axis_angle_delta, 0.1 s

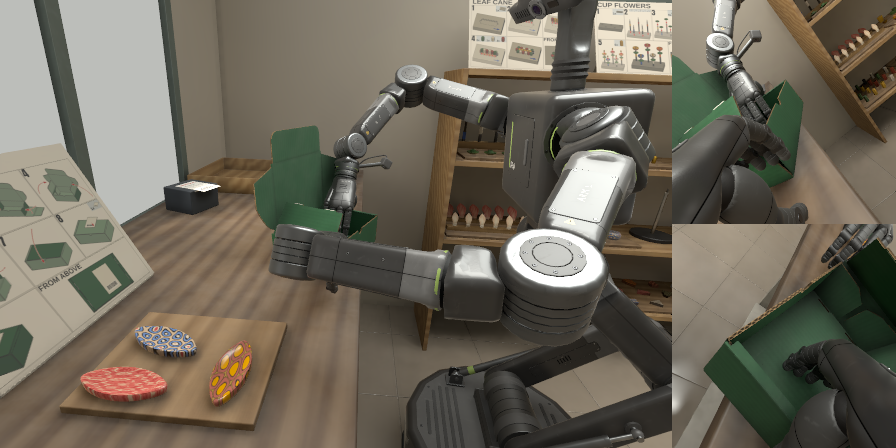R 481 -41 803, 3 -12 -99, 2 99 -12, 96, tips 15 -10 124, 21 101 125, 5 103 125, -13 102 122, -28 100 105. L 457 239 820, -5 -45 -89, 7 89 -45, 48, tips 16 -20 124, 21 -82 126, 5 -85 125, -12 -86 121, -27 -90 109. Base. Camera 364 869 1167, 14 -92 -35, -99 -17 4

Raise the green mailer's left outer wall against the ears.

right position: 0.0 0.0 -0.4; rotation: -0.97 0.12 -0.19 0.8; gripper: 9.3; thumb: 0.0 0.4 0.1; middle: -0.2 0.0 0.0; ring: 0.0 0.0 0.0; little: 0.0 0.1 -0.1
left position: 1.2 0.1 -0.1; rotation: 0.03 0.03 -1.00 11.0; gripper: 6.2; thumb: 0.0 1.2 0.0; index: 0.0 -0.4 0.0; middle: -0.1 -0.1 0.0; ring: -0.1 0.0 0.0; little: 0.0 0.1 0.0
base: 0.0 0.0 0.0
